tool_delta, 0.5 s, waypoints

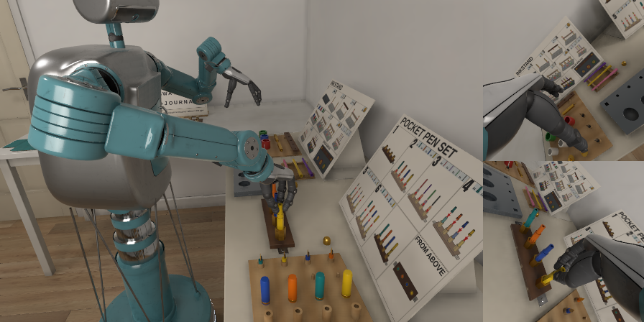R 63 397 631, 6 100 5, 78 -7 62, 4, tips 15 37 124, 24 54 126, 6 57 126. L -14 267 1147, 0 100 0, -100 0 -3, 96, tips 15 12 123, 21 -106 124, 4 -106 125. Base. Camera 492, -3 40 92, 100 7 0

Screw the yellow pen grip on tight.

R500500500501500509496t501509497i499497498m499496498 L500500500 B500500500
